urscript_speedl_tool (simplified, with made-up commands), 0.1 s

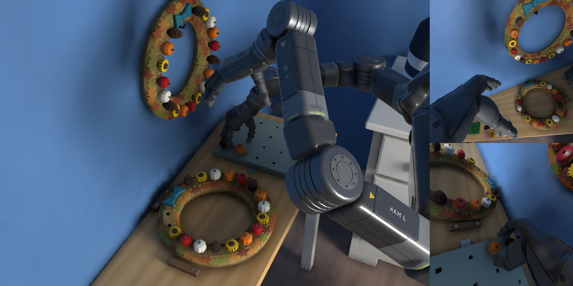R 27 1065 1207, 0 100 0, -96 0 -29, 42, tips 14 18 124, 24 76 125, 6 75 125, -10 40 66, -22 40 59. L 20 657 886, 0 100 0, 97 0 -23, 96, tips 15 12 123, 21 -106 124, 4 -106 125, -13 -107 122, -28 -104 102. Base. Camera 1139, -3 66 75, 100 5 0

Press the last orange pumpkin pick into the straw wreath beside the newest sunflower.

right: speedl(in_tool([-0.003, 0.000, 0.069, 0.00, 0.00, 0.00]), a=5)
right: rq_move(142)
right: set_thumb([0.000, 0.000, 0.000])
right: set_index([0.000, 0.000, 0.000])
right: set_middle([0.000, 0.000, 0.000])
right: set_ring([0.000, 0.000, 0.000])
right: set_little([0.000, 0.000, 0.000])
left: speedl(in_tool([0.000, 0.000, 0.000, 0.00, 0.00, 0.00]), a=5)
left: rq_move(0)
left: set_thumb([0.000, 0.000, 0.000])
left: set_index([0.000, 0.000, 0.000])
left: set_middle([0.000, 0.000, 0.000])
left: set_ring([0.000, 0.000, 0.000])
left: set_little([0.000, 0.000, 0.000])
set_base([0.000, 0.000, 0.00])
